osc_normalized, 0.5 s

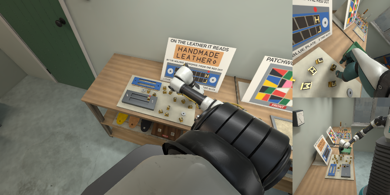R 235 -581 67, 0 0 -100, -73 -69 0, 15, tips 15 26 124, 15 68 125, 7 43 74, -10 40 66, -22 39 60. Base. Head -38 55. Camera 46 -51 739, 45 -36 -82, -62 -78 0

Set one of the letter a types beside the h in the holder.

[0.029, -0.043, -0.135, 0.002, 0.000, 0.014, 0.73, -0.001, 0.011, 0.000, -0.003, -0.013, 0.000, 0.000, 0.000, 0.000, 0.000, 0.000, 0.000, 0.000, 0.000, 0.000, 0.000, 0.000, 0.000, 0.000, 0.000]
